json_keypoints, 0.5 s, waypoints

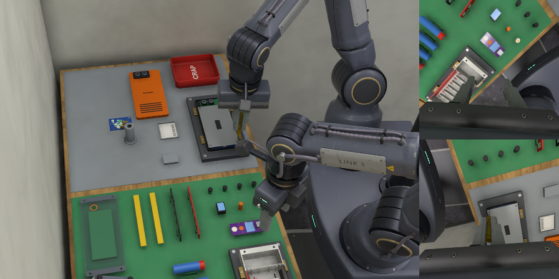R 355 -96 90, 0 0 -100, 100 -1 0, 7. L 311 178 121, 0 0 -100, -68 -73 0, 54. Base. Camera 512 827 1069, -7 -67 -74, -100 5 4
{"right": {"points": [354.7, -95.7, 209.9, 340.9, -95.6, 89.9, 368.1, -95.9, 89.9]}, "left": {"points": [311.1, 178.4, 240.7, 285.8, 151.4, 120.8, 335.8, 205.3, 120.7]}, "base": [0.0, 0.0, 0.000]}

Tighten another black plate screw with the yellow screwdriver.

{"right": {"points": [356.5, -97.7, 206.4, 352.1, -86.1, 86.4, 360.1, -109.2, 86.4]}, "left": {"points": [311.3, 178.3, 240.8, 286.0, 151.3, 120.9, 336.0, 205.2, 120.7]}, "base": [0.1, 0.0, 0.000]}
